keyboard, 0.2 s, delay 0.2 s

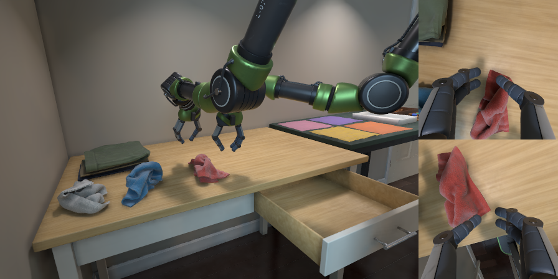R 55 247 809, -6 98 20, 98 3 19, 24, tips 0 -21 145, 12 20 146, -12 20 147. L -105 244 938, -20 94 26, 89 6 46, 26, tips 0 22 146, 12 -21 147, -12 -21 147. Base. Camera 1184, -1 26 97, 100 5 0

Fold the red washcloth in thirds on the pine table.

R> a5 f9 k1 q3 l1 L> d4 f10 k1 q5 l1
